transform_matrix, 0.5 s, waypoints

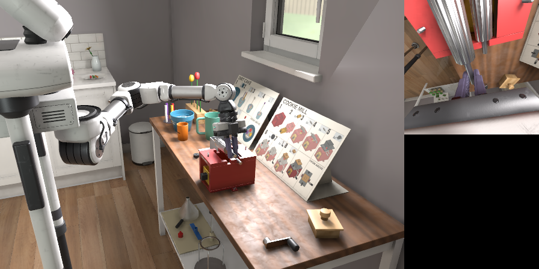R 741 11 168, -1 -34 -94, 100 -3 0, 11. Base. Camera 221 -988 716, 34 86 -39, 93 -38 -1
matrix: 0.023 1.000 -0.009 0.741 0.939 -0.025 -0.343 0.011 -0.343 0.000 -0.939 0.168; gripper: 0.011
base: 0.000 0.000 0.000

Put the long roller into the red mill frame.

matrix: 0.017 1.000 -0.016 0.744 0.951 -0.021 -0.310 0.015 -0.310 -0.010 -0.951 0.137; gripper: 0.000
